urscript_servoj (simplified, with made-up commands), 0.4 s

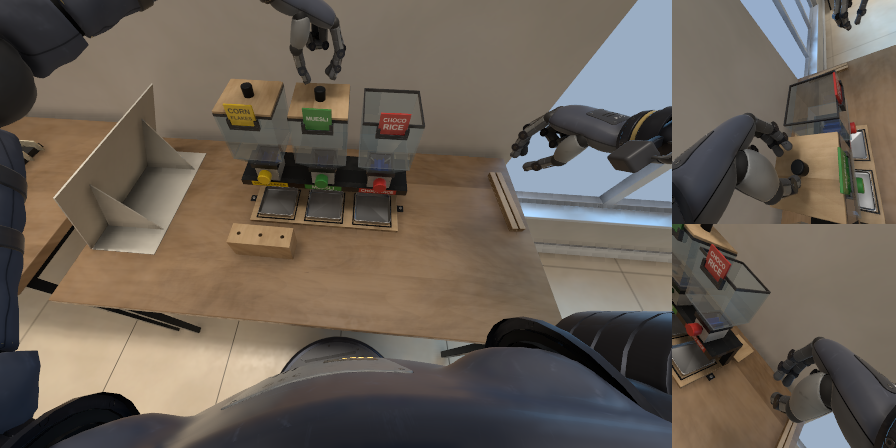R joints 103 113 -92 133 82 -50 13, 400 -409 1081, 25 4 -97, 95 16 26, 14, tips 15 32 124, 24 61 125, 6 61 125, -10 40 66, -21 39 59. L joints 106 12 -91 62 119 -65 -26, 606 -58 1155, -1 -1 -100, -27 96 0, 34, tips 15 -22 125, 24 -72 126, 7 -71 125, -10 -41 66, -22 -40 59. Torso joints 709. Base. Camera 118 -11 1406, 52 -8 -85, -16 -99 0
right: servoj([1.7946, 1.9779, -1.6008, 2.3236, 1.4398, -0.8700, 0.2338])
right: rq_move(218)
right: set_thumb([0.015, 0.032, 0.124])
right: set_index([0.024, 0.061, 0.125])
right: set_middle([0.006, 0.061, 0.125])
right: set_ring([-0.010, 0.040, 0.066])
right: set_little([-0.021, 0.039, 0.059])
left: servoj([1.8464, 0.2050, -1.5963, 1.0763, 2.0741, -1.1354, -0.4477])
left: rq_move(165)
left: set_thumb([0.015, -0.022, 0.125])
left: set_index([0.024, -0.072, 0.126])
left: set_middle([0.007, -0.071, 0.125])
left: set_ring([-0.010, -0.041, 0.066])
left: set_little([-0.022, -0.040, 0.059])
set_torso([0.709])
set_base([0.000, 0.000, 0.0000])

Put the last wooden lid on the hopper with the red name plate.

right: servoj([1.7907, 1.9571, -1.6081, 2.3105, 1.4290, -0.8669, 0.2445])
right: rq_move(217)
right: set_thumb([0.015, 0.031, 0.124])
right: set_ring([-0.010, 0.041, 0.066])
left: servoj([1.8359, 0.1903, -1.5947, 1.0392, 2.0793, -1.1445, -0.4701])
left: rq_move(164)
left: set_thumb([0.015, -0.023, 0.125])
left: set_index([0.024, -0.073, 0.126])
left: set_little([-0.021, -0.040, 0.059])
set_base([0.037, 0.000, -0.0003])
